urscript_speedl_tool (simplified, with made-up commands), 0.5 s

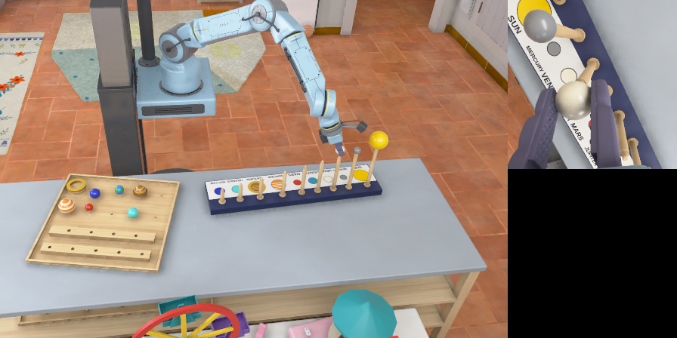R 327 997 1266, 42 91 -3, -5 0 -100, 28. Camera 1199, 3 65 76, 100 -5 0

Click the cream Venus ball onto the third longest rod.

speedl(in_tool([-0.012, -0.002, 0.032, 0.00, 0.00, 0.00]), a=5)
rq_move(252)
